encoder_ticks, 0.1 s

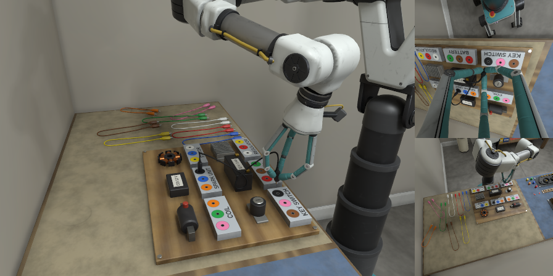R joints 85 20 -106 116 -102 93 -124, 318 -50 78, 2 -28 -96, 75 64 -17, 7, tips 0 -9 199, 8 4 199, -9 6 199. Torso joints 466. Base. Camera 785 384 474, -48 -76 -44, -85 53 0
3009,2273,843,3363,887,3104,640,7,0,-9,199,8,4,199,-9,6,199,466,0,0,2048

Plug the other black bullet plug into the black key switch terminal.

3006,2275,841,3365,882,3098,638,3,0,5,194,-8,-5,192,7,-4,192,466,0,0,2048
